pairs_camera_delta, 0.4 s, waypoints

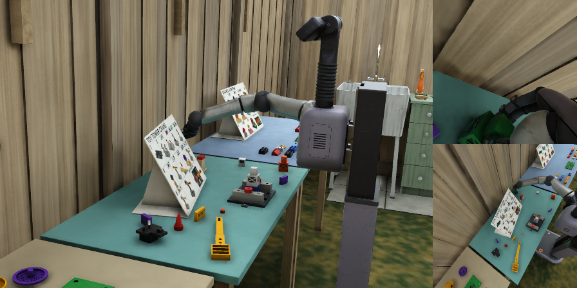R -158 45 2228, -4 97 24, -58 -22 78, 18, tips 13 22 104, 19 53 105, 5 53 105, -8 34 50. Base. Camera 651, 4 -97 -25

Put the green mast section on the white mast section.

position x=+28 y=-77 z=-38 rotation rx=+0.2 ry=-7.0 rz=-1.8 grip=-15 thumb thumb_x=+2 thumb_y=+22 thumb_z=-8 index index_x=-2 index_y=-10 index_z=-3 middle middle_x=+0 middle_y=-12 middle_z=-5 ring ring_x=+0 ring_y=+1 ring_z=-3 | base forward=+0 left=+0 turn_left=+0.0
